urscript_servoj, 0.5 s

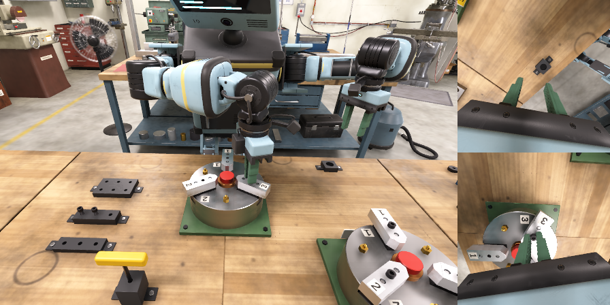R joints 128 2 -90 63 97 -94 139, 573 21 127, 1 0 -100, 98 21 1, 12. L joints 133 71 -84 120 -76 104 -13, 410 345 171, 0 0 -100, -90 -44 0, 44. Torso joints 380. Base. Camera 1016 -58 480, -84 5 -54, 5 100 2
servoj([2.2262, 0.0372, -1.5739, 1.1042, 1.7002, -1.6348, 2.4319]) # right
rq_move(227) # right
servoj([2.3252, 1.2393, -1.4715, 2.0960, -1.3304, 1.8158, -0.2230]) # left
rq_move(154) # left
set_torso([0.380])
set_base([0.000, 0.000, 0.0000])

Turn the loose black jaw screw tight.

servoj([2.2530, 0.0340, -1.6000, 1.1044, 1.7303, -1.6243, 2.6933]) # right
rq_move(192) # right
servoj([2.3347, 1.2386, -1.4652, 2.0941, -1.3238, 1.8239, -0.2215]) # left
set_torso([0.376])
